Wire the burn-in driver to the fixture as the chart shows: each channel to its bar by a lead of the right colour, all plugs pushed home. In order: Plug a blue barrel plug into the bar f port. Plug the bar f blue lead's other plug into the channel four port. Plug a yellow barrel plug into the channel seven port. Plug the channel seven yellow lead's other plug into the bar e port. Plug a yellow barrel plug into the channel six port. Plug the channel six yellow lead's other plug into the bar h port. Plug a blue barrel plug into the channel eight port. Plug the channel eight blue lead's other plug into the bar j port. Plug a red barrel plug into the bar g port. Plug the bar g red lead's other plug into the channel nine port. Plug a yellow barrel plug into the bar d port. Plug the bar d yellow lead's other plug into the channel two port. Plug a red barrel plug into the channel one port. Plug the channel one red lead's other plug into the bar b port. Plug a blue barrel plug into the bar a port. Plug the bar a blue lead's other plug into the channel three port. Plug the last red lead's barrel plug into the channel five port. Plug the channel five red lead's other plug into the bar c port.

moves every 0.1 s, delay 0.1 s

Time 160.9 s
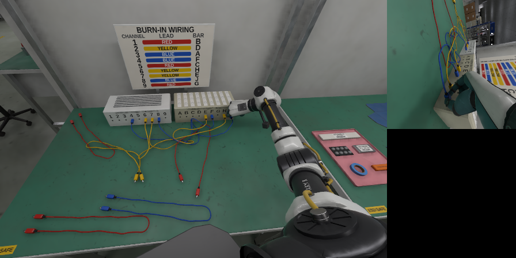C546 R556637415489580559402500483000t518536624i516557625m506545563r490543556l478541551e580596315 E475544

R500498506500498500500
R500498506
R500498505t501531485
R500498504501500499500
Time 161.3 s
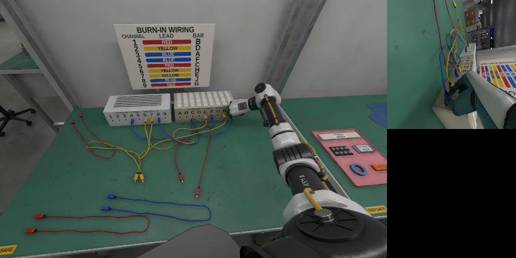C546 R556637416487580558402499480000t519536624i516557624m506545563r490543556l478541551e578595317 E475544

R500498503
R500498501501504500500t500530485i507468482
R500498499501507500500
R499498498501508500500
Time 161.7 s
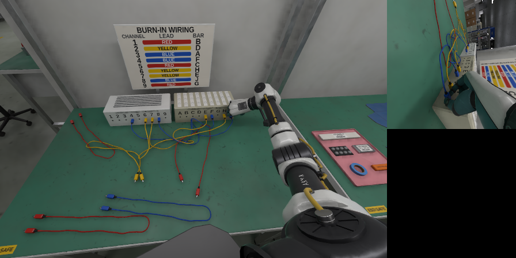C546 R556638416489580558402499482000t518536624i516557624m506545563r490543556l478541551e579596315 E475544

R499498497501507500500
hold
R500497498
R500497499500501499500
